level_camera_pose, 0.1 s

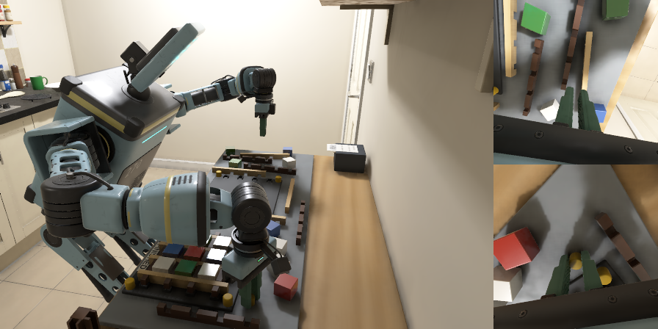R 6 518 533, 1 100 0, -63 1 -78, 18. L 62 415 1286, 0 100 0, 21 0 98, 9. Base. Camera 1406, 0 39 92, 100 0 0
R502629383501600500437501422018 L516604571500600500521500598009 B500500500

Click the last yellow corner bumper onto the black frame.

R502625385501600500437501422000 L516604571500600500521500598010
